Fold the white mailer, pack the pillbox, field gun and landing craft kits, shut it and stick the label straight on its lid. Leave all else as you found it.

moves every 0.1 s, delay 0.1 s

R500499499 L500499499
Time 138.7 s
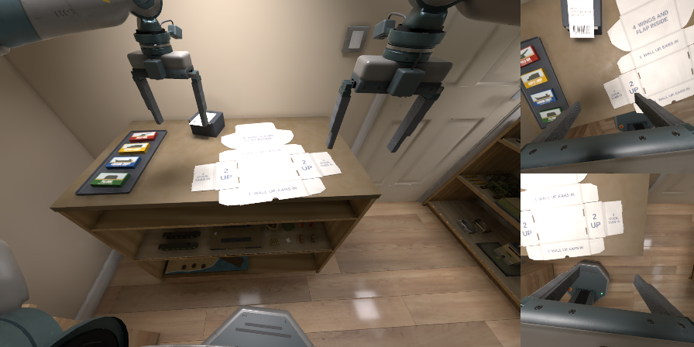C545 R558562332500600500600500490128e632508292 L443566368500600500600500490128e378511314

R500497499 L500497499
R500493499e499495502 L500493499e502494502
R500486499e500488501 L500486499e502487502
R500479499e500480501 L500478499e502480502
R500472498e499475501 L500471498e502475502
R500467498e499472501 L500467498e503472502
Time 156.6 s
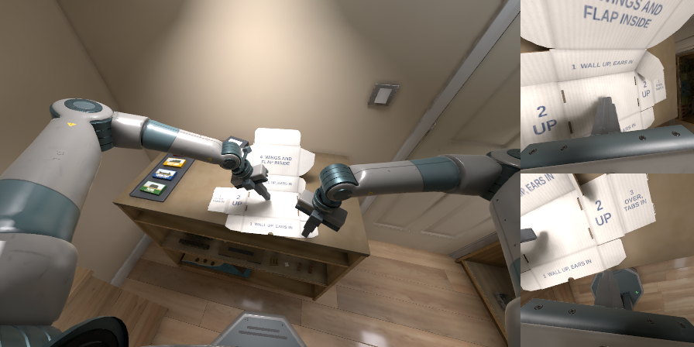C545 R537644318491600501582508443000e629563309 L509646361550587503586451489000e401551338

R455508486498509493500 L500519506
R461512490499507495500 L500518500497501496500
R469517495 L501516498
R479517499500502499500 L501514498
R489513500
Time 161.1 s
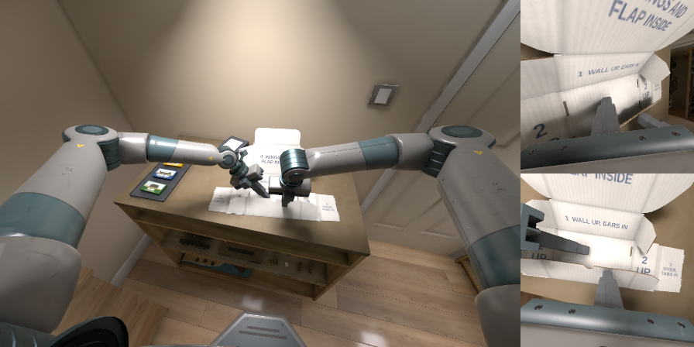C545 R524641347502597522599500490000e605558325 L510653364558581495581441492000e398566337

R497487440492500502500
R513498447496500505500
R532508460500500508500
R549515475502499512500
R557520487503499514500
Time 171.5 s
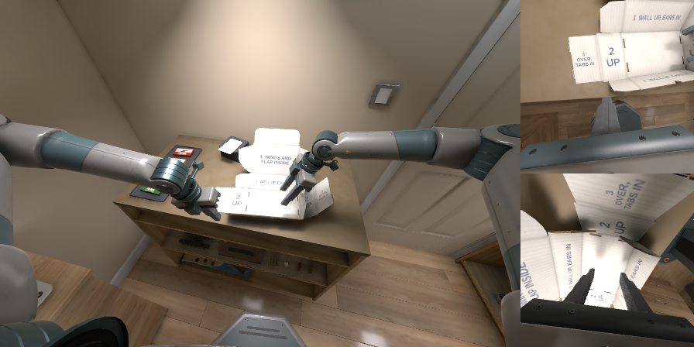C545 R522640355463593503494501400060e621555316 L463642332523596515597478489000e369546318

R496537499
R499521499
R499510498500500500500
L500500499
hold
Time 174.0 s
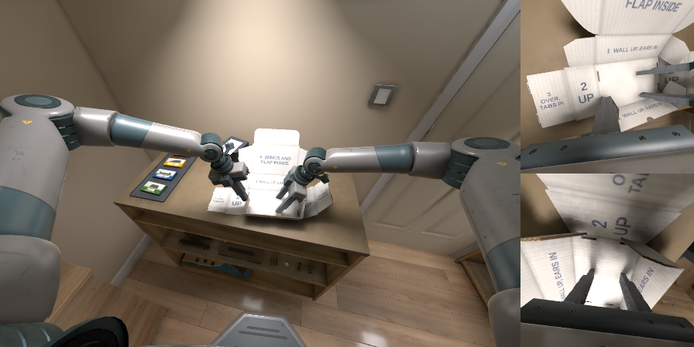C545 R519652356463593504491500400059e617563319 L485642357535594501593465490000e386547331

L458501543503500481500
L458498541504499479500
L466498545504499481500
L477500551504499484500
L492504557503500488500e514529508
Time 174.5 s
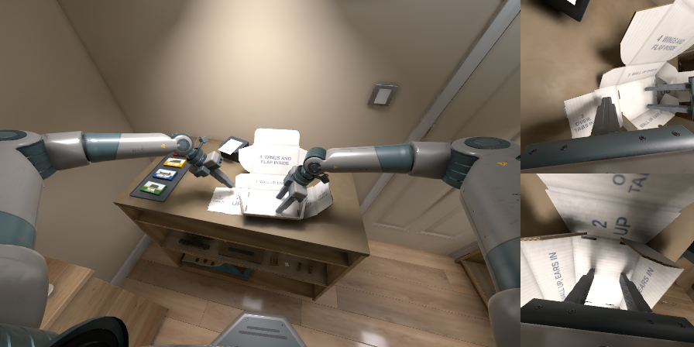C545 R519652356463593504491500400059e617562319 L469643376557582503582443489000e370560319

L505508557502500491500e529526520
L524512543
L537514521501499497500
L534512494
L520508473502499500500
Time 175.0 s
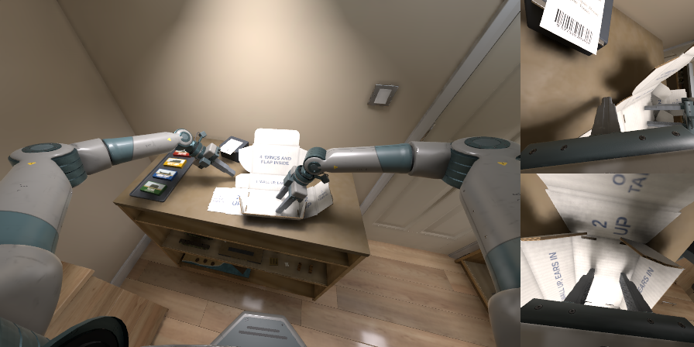C545 R519652356463593503491500400059e617562318 L473647395567574505574433488000e380571326

L506501462504499499500
L500496457506498498500e471490479
L505489459509496497500e471483479
L513483464512496498500
L521483471511496503500
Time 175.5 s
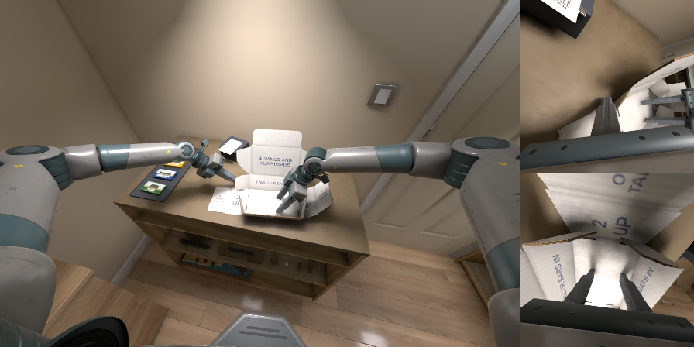C545 R519652356463593503491500400059e617562318 L476647382568572512573433486000e372568320

L524485478508497509500
Re497508501 L527489485505497514500e526468523
L531493494503497519500e539480531
L535498503503496521500
L537504512502496520500
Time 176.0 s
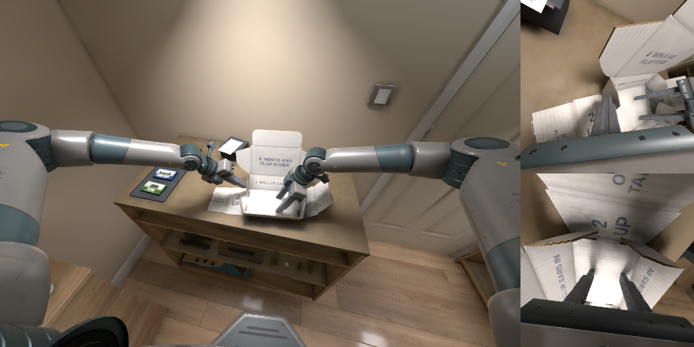C545 R519652356463593504491500400059e617563319 L485642373558578523582445482000e376555325

L530505513502497514500
L506497501500499502500
L481488487498501495500
L463488475493501499500
L458494471488502507500e480479487
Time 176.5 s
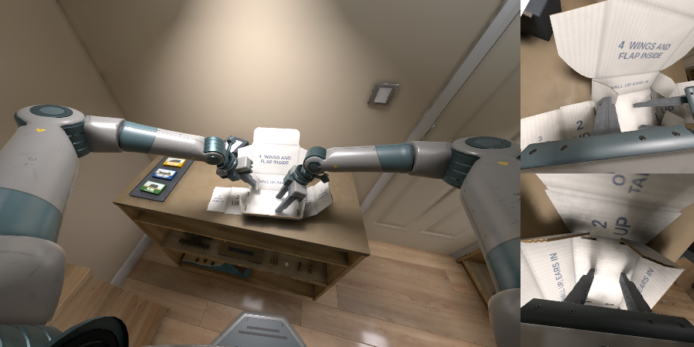C545 R519652356462593504491500400059e617562318 L491640374546585525589457484000e383551330

L459502470484502517500
L458506474483502522500
L452508481485501523500
L445507490489500521500
L440506498492500518500e497488496
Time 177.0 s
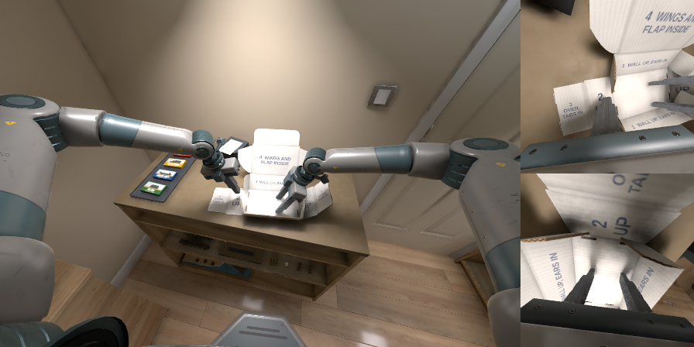C545 R519653356463593504491500400059e616563319 L475642364528596509596473489000e383545329

L437507503495500517500e493491494
L438508505496500516500e493493494
L443511505497500514500e493498495
L456518504498500510500e495504497
L469523503
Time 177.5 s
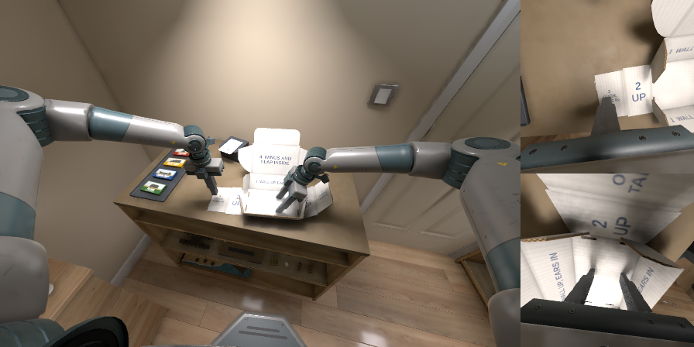C545 R519652356463593504491500400059e617563318 L449645365503600500599497490000e380541326

L483519502
hold
hold
hold
hold
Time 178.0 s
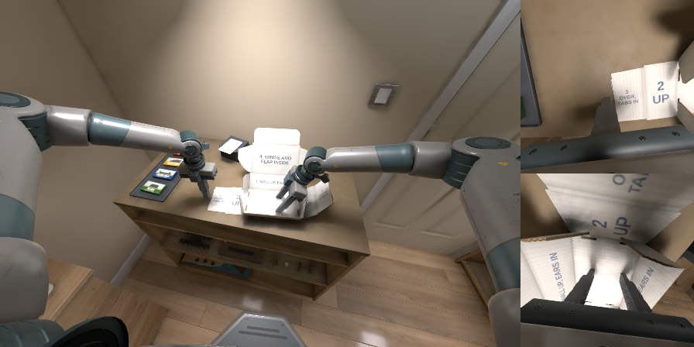C545 R519652356463593504491500400059e617562318 L443650366500600500600500490000e379543326

L501506499
L502512498
L504512498
L506507499
L508502499
L509500499
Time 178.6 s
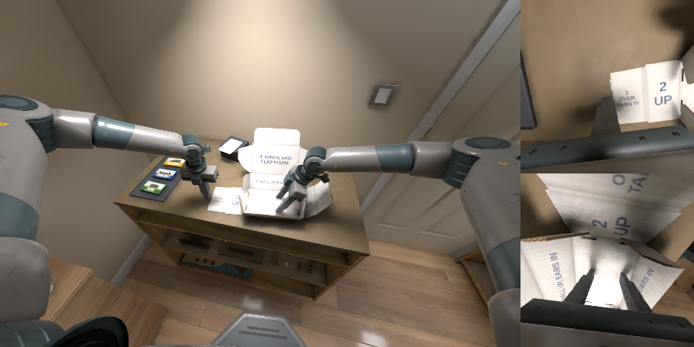C545 R519652356463593504491500400059e617562318 L444654365500600500600500490000e380545327

L507500499
L505499499
L506495499500500498500
L507489499500500495500
L509482499500500492500
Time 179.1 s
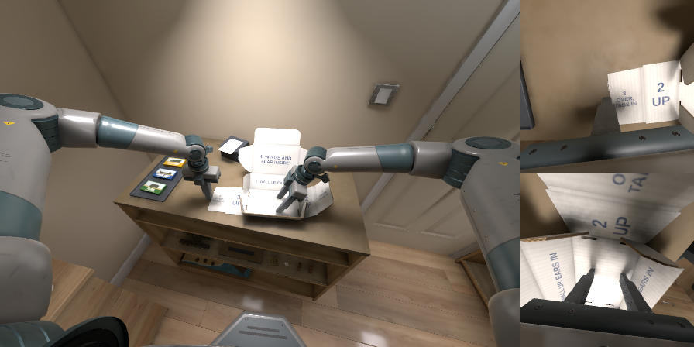C545 R519652356463593503491500400059e617562318 L446653365500600500600500490000e381544327

L511477499499500488500
L515475498498500483500
L518476498498500479500e474505480
L519483498498500476500e472513478
L519491498498500474500e473520478
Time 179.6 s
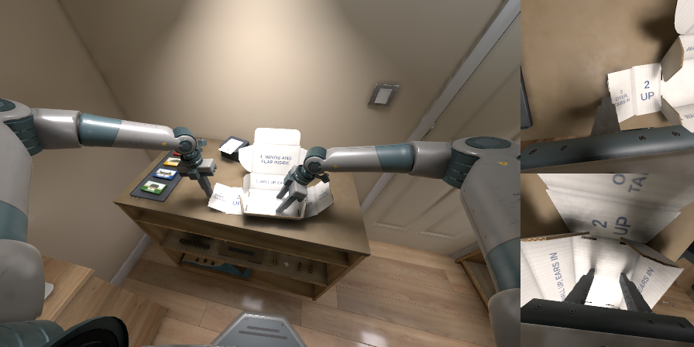C545 R520652356463593503491500400059e617562319 L448645365515599498598485491000e374544322

L521497498498500474500
L523497497498500475500
L525483498498500480500
L529468497499500486500
L536459497
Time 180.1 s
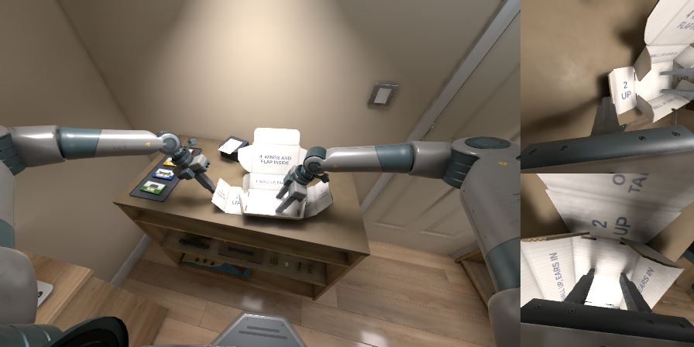C545 R519652356463593503491500400059e617562318 L456642364546588495588453491000e365552314

L543459496500500499500e516478515
L549464495501500504500e529471525
L554471495501500508500e542466533
L557480495501500512500
L558488494501500514500
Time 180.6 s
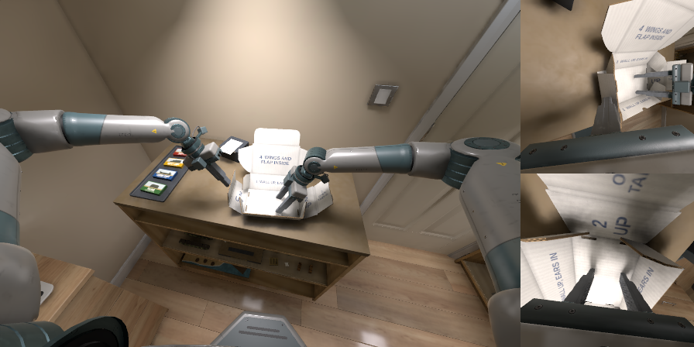C545 R519652356463593504491500400059e617563319 L472627363548588496587452491000e372544321

L557498494501500514500
L548503495501500512500
L516500498501500504500e523492511
L480493502500500496500e477504488
L452493504499500489500e443517470
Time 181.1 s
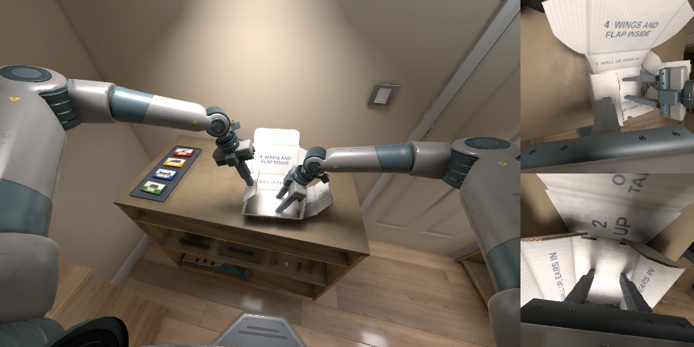C545 R518652356462593504491500400059e616562318 L491625361533594497594467491000e391534332

L439499505499500486500e432528461
L438510505499500485500e435534458
L441518505499500486500
L448523504503500488500
L455525501508500490500
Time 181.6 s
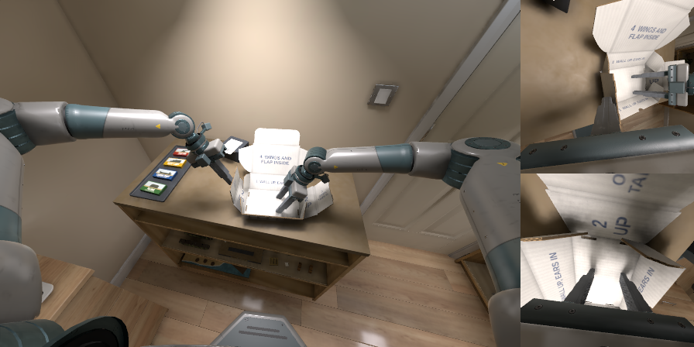C545 R519652356463593503491500400059e617563318 L469627363550587495586450491000e367547316

L462525499514500493500
R500507498 L470522496517500494500
R503489498 L481515496514500496500
R507468499
R510446500
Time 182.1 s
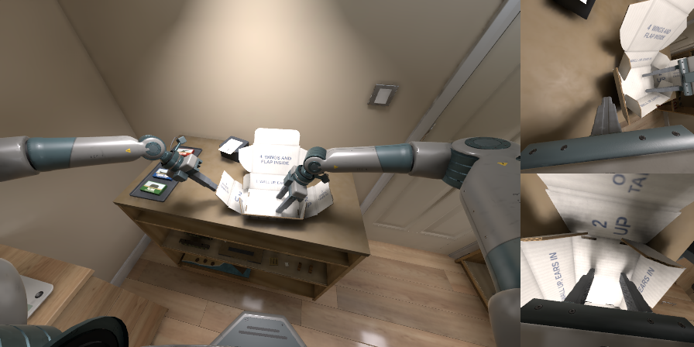C545 R519652356463593503491500400060e617562318 L456635362558581509581444482000e356554303

R514435501500500500511e514462492 Le500500501
R518440501e513465491
R522451501500500500527
R530469503
R538485504499500499531
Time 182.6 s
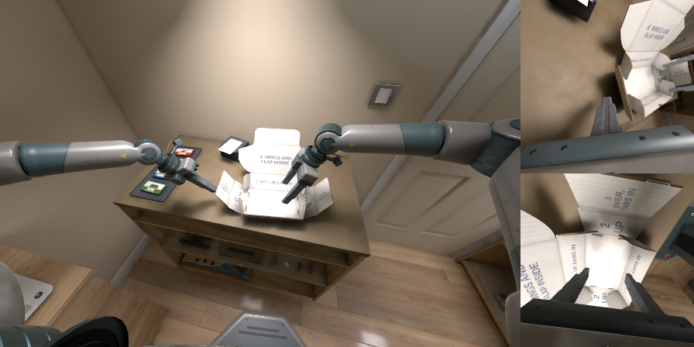C545 R526629356463593503490500400098e625548313 L455636362559580511581444481000e354554301

R546499505
R548506504 L501499499
R536507502499500499500
hold
R507502499
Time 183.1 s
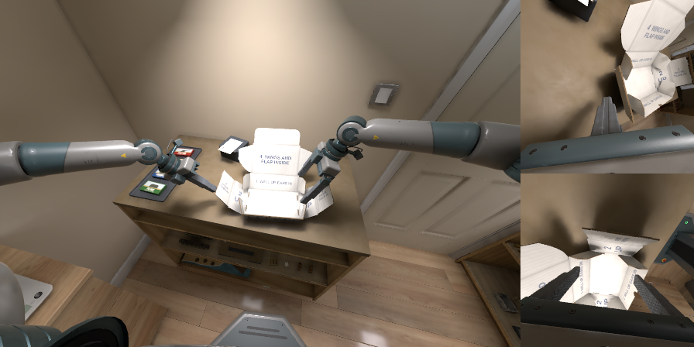C545 R541628358464593502490499400128e633549306 L455636362558580511581444481000e354554301

hold
hold
hold
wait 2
R501499498 L501498498
hold
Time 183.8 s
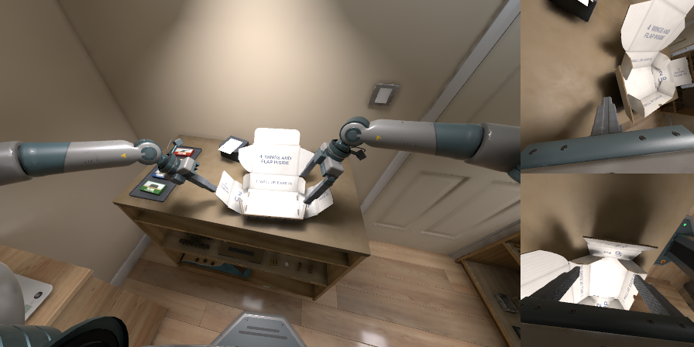C545 R543629358464593502490498400128e633550306 L455636362558580511581444481000e354554301

hold
L501499498
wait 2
R500506498
R500513497e497505503 L503497499
R500517497 L513489498498501500500
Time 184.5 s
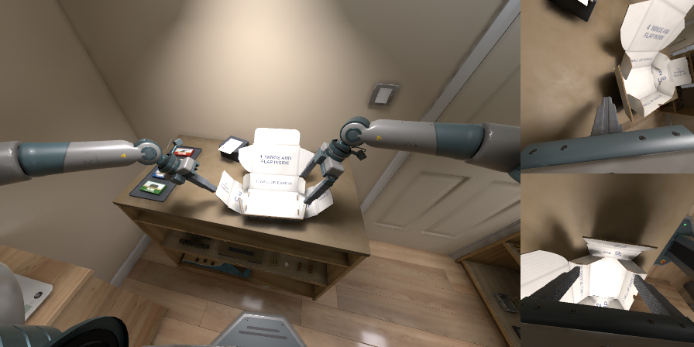C545 R543629358464593502490498400128e634550305 L455635361558580511581444481000e354554301

R500515498 L525479497497501500500
R500510499 L536473496497501500500e518484523
R500508497500500501500 L542473495498501501511
R498507495500500500500 L544480495
R496506494500500500482 L544488495500500502537
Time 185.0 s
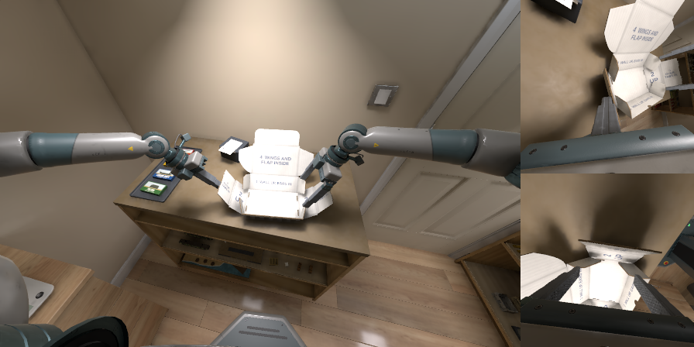C545 R543634358464593505490501401128e634552306 L466628361558581508581444482011e361549310

R495506494500500500500 L545498495500499502500
R494507494500500500479 L545505494501499503525e536491533
R495508494 L545511495501499504500e541492535
R496508495500499500482 L543513495501499504509e541494533
R495512494498499500500 L531510496
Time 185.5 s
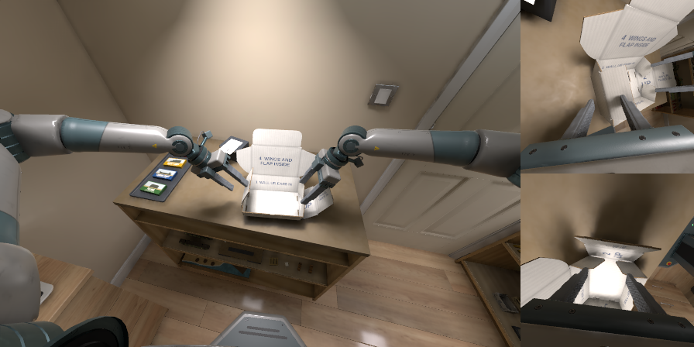C545 R542633357464593507489503401090e634551305 L483628359555583509583447482062e371545320

R494513494497500500467 L518506497500500502500
hold
hold
R499507497
L501501499
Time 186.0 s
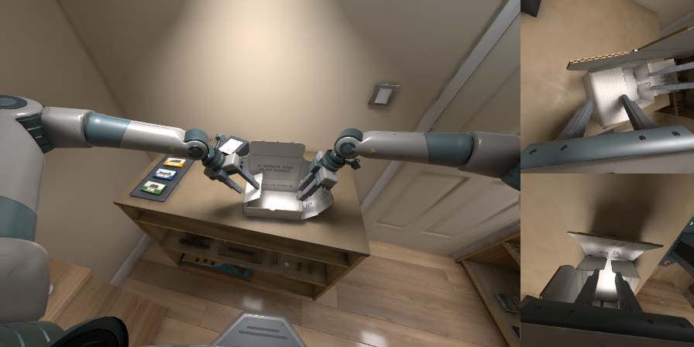C545 R540636356464593505490501401038e633553306 L490630358552585509585450482070e379544326

L503512499500500498500
R500506497 L503522499500501496495
L498521499499502492500
L491513500499502489471
L486503501
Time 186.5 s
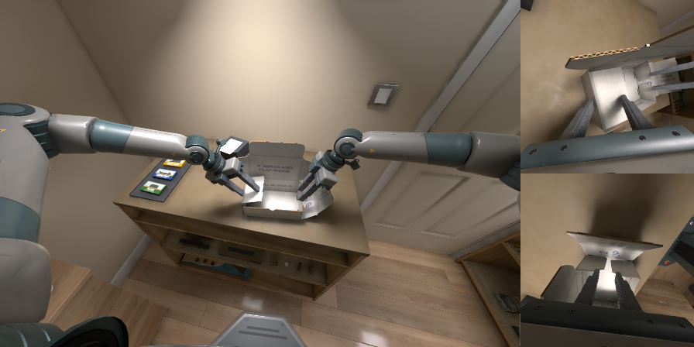C545 R539636356464593505490501401037e632553307 L490636358557582508581445482053e376551324

L488498501500501494477
L491501501
L496505500500500500495
L498511500
L498516499e505504504
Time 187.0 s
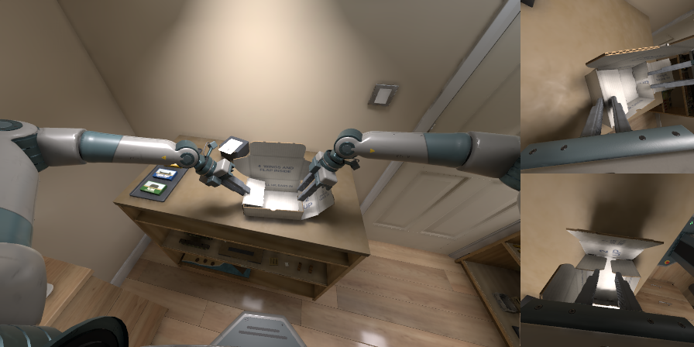C545 R539636356464593505489501401037e633553307 L487636359563577507577439481020e372554321

L498522499
L500524499500500503500
L502525498500499513496
L504525498501497525509
L504527498502495535500
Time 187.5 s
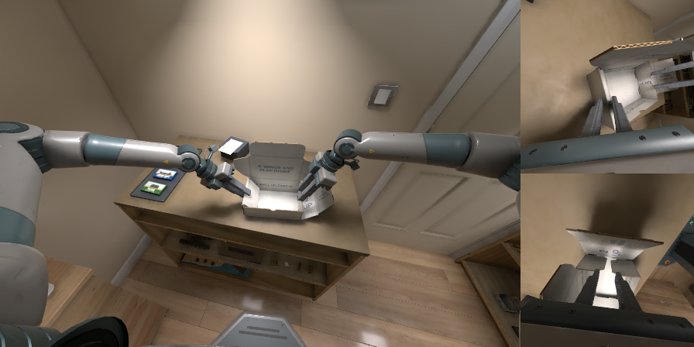C545 R540636357464593505489501401037e633553308 L487639360562578508578440482023e373555323

L505521501504494538500
L501515501506493539500
L499512501506494538500e591472536
L496508501504495529500
L494502501503497517486
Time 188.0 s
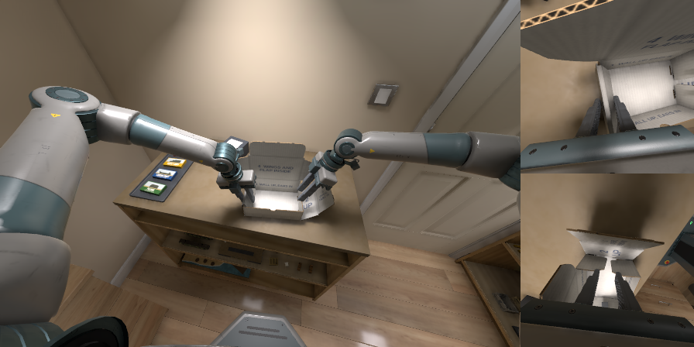C545 R539636356464593505490501401037e632553307 L488649358517597515598485487031e402543338

L492499501
L493496500501500502490
L493497500500500501491
L497498499500500500495
hold
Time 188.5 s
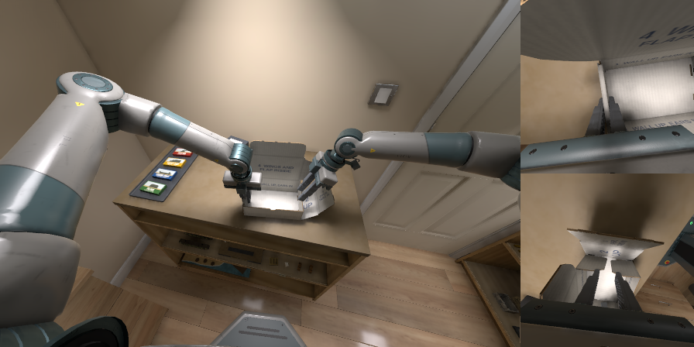C545 R539636356464593505489501401037e633553306 L486649359502598517599500490010e412539341

hold
hold
hold
hold
hold
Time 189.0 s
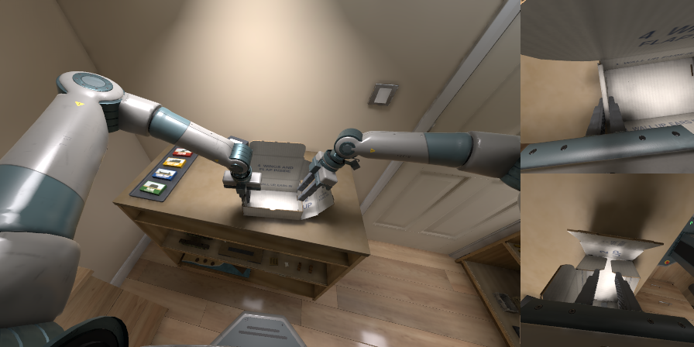C545 R539636356464593505490501401037e632553306 L486649358501598517600501490009e412539341

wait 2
L499502500
L499506500
L499510500
L499512499
L499513499
hold
